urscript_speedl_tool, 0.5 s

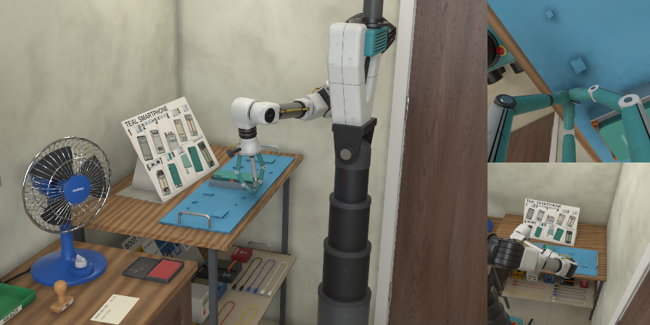R 38 779 2004, 11 99 11, -20 -9 98, 0, tips 0 -4 199, 7 2 199, -4 3 200. Base. Camera 809, 0 32 95, 100 -1 0

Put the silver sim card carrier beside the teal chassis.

speedl(in_tool([0.018, 0.001, -0.003, 0.00, 0.00, 0.00]), a=5)
rq_move(248)
set_thumb([0.000, -0.008, 0.000])
set_index([0.015, 0.008, 0.003])
set_middle([-0.015, 0.003, 0.003])
set_base([0.000, 0.000, 0.000])
